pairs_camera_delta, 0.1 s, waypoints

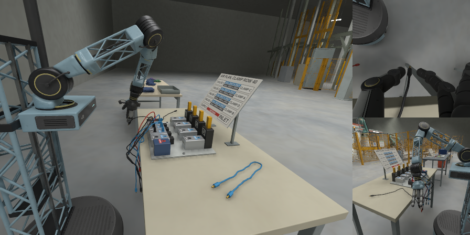R -395 3 1325, -36 81 46, -34 -57 75, 26, tips 0 -26 176, 30 124 158, 0 23 178, -30 123 158. Base. Camera 1309, 5 -94 -32

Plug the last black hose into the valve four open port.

position x=+4 y=+19 z=+7 rotation rx=+3.7 ry=+0.7 rz=+0.2 grip=+1 thumb thumb_x=+0 thumb_y=+0 thumb_z=+0 index index_x=+0 index_y=+1 index_z=-1 middle middle_x=+0 middle_y=-1 middle_z=+0 ring ring_x=+0 ring_y=+2 ring_z=-2 | base forward=+0 left=+0 turn_left=+0.0
